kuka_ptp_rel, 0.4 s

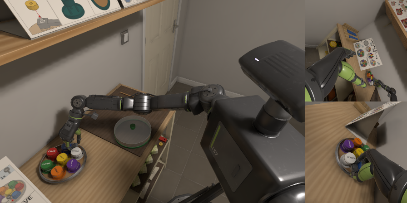R joints 60 31 -26 37 71 -75 -64, 635 -347 55, 1 1 -100, 64 77 1, 17, tips 16 26 124, 16 69 125, 7 45 63, -11 43 56, -22 41 51. L joints -1 28 45 134 79 -79 81, 393 306 299, 45 -89 -9, -84 -45 30, 96, tips 15 12 123, 21 -106 124, 4 -106 125, -13 -107 122, -28 -104 102. Torso joints 473. Base. Camera 404 241 795, -19 -74 -64, -98 21 4

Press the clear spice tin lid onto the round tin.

R: PTP_REL {A1 0.16, A2 0.02, A3 -0.02, A4 0.03, A5 -0.03, A6 -0.14, A7 0.11}
R: GRIP(21.3)
R: SET_thumb({thumb_x 0.0, thumb_y -1.1, thumb_z 0.0})
R: SET_middle({middle_x 0.0, middle_y 0.5, middle_z 5.3})
R: SET_ring({ring_x -0.2, ring_y -1.9, ring_z 4.2})
R: SET_little({little_x 0.1, little_y -1.4, little_z 4.5})
